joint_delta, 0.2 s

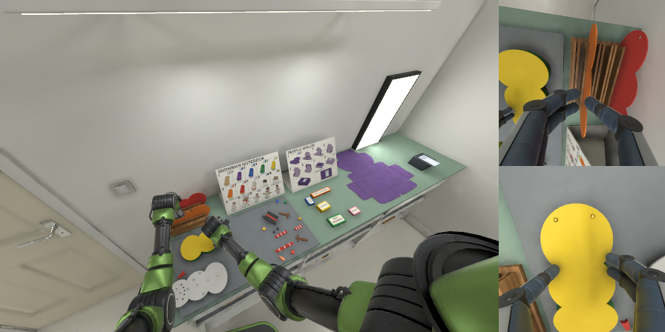R joints -34 19 65 -19 -48 -150, 565 70 914, 0 0 -100, -98 -20 0, 68, tips 0 -41 145, 12 42 147, -12 44 147. L joints 1 19 83 -6 -56 -165, 681 229 1025, 12 -7 -99, 97 23 11, 7, tips 0 13 146, 12 -12 146, -12 -11 147. Torso joints 807. Base. Camera 116 -16 1819, 72 -16 -68, -21 -98 0

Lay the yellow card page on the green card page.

R500501491498507503485t500516498i500487499m500485499 Lt500499500i500500500m500500500 B500500500
